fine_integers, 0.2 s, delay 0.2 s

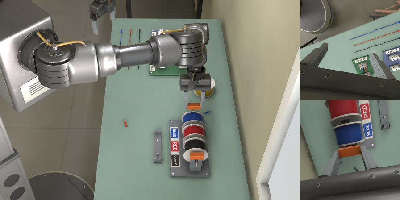R 543 -368 129, -18 -19 -96, -73 68 0, 47. L 523 123 241, 0 0 -100, 98 21 0, 100. Base. Camera -338 -1051 1358, 47 49 -74, 72 -69 0
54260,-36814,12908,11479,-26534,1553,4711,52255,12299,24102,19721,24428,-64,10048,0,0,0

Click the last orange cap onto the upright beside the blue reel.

54297,-36820,11978,11261,-26593,1522,3715,52233,12271,24087,19724,24429,-65,10048,-5,0,3
